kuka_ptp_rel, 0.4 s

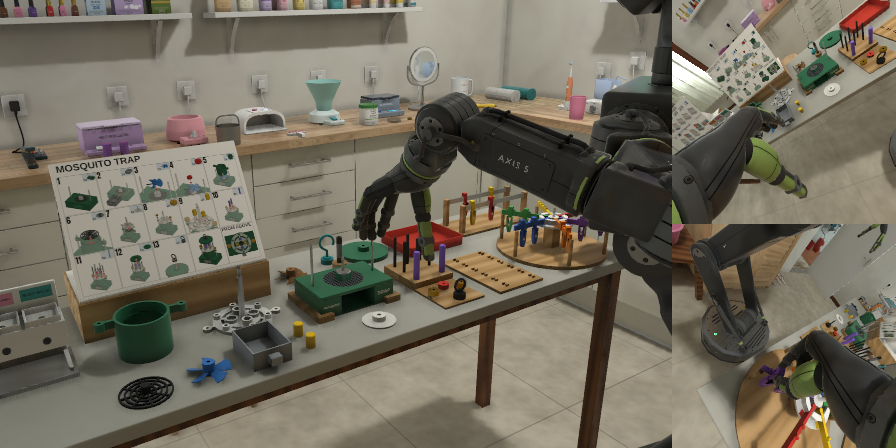R joints 104 112 -121 105 117 -83 -106, 197 -458 120, 0 0 -100, -7 100 0, 1, tips 15 36 124, 16 59 126, 7 45 63, -10 43 56, -22 42 50. L joints 94 117 -77 122 107 -69 -15, 287 451 312, 0 0 -100, -94 35 0, 96, tips 15 12 123, 21 -106 124, 4 -106 125, -13 -107 122, -28 -104 102. Torso joints 442. Base. Camera -143 1211 646, 55 -76 -33, -81 -58 -2

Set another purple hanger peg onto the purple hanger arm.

R: PTP_REL {A1 0.99, A2 -0.42, A3 -1.22, A4 -0.80, A5 1.05, A6 -0.30, A7 -1.02}
R: GRIP(0.4)
L: PTP_REL {A1 0.01, A2 -0.04, A3 0.09, A4 -0.02, A5 0.02, A6 -0.08, A7 0.05}
